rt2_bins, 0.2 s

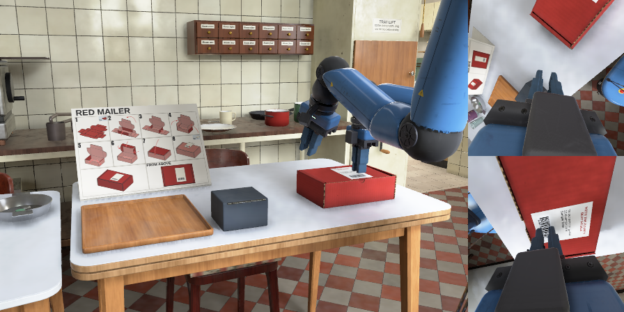R 569 -137 858, 2 -1 -100, 96 -27 3, 13. L 564 82 946, 45 -13 -88, -89 -19 -42, 16. Base. Camera -217 863 1165, 80 -56 -22, -57 -82 0

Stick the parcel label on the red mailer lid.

0 128 128 130 128 128 128 220 128 128 128 128 128 128 211 128 128 128
